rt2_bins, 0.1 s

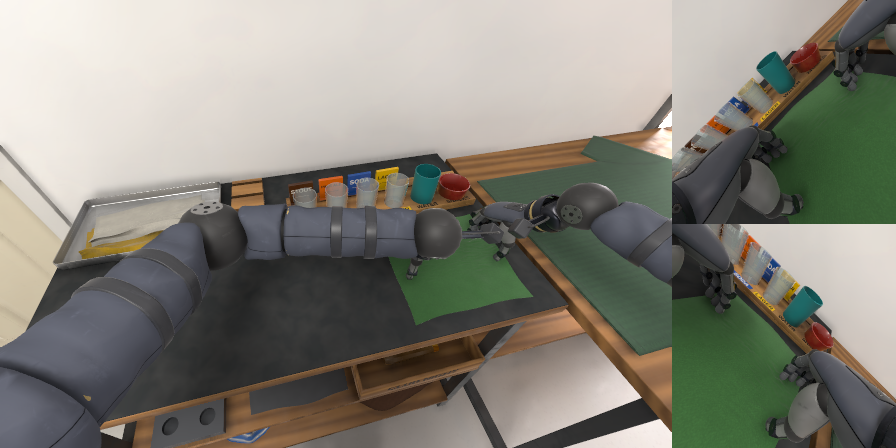R 599 -269 15, 1 0 -100, 86 50 0, 58, tips 14 11 125, 21 80 126, 4 87 125, -12 86 122, -27 88 109. L 534 -92 15, 1 -1 -100, -99 -17 -1, 63, tips 14 -9 125, 21 -86 126, 4 -87 125, -13 -86 121, -28 -89 109. Base. Head 7 46. Camera 127 10 521, 69 8 -72, 12 -99 0

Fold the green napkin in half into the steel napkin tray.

0 128 128 128 128 128 128 180 127 126 128 128 127 127 128 126 127 128 124 128 129 124 128 128 128 128 128 128 128 70 129 129 127 128 128 128 128 128 128 128 128 128 128 128 128 128 128 128 128 128
